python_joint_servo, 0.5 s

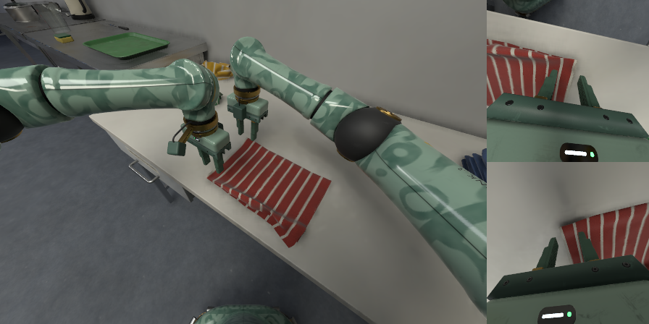R joints 99 -1 -69 52 118 -130 -46, 635 -13 850, -3 -2 -100, -60 -80 4, 40. L joints 114 28 -96 104 129 -103 71, 505 83 851, -2 -3 -100, 61 79 -4, 40. Torso joints 169. Base. Head 0 50. Camera 225 0 1195, 64 0 -77, 0 -100 0
right.servo_j([1.733, -0.021, -1.207, 0.907, 2.056, -2.266, -0.804])
right.gripper.move(0.040)
left.servo_j([1.988, 0.483, -1.667, 1.824, 2.249, -1.792, 1.231])
left.gripper.move(0.040)
torso.move(0.169)
base.move(0.000, 0.000, 0.000)
head.move(-0.001, 0.872)

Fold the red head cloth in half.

right.servo_j([1.686, -0.026, -1.209, 0.909, 1.988, -2.214, -0.837])
left.servo_j([1.940, 0.496, -1.682, 1.851, 2.170, -1.754, 1.239])
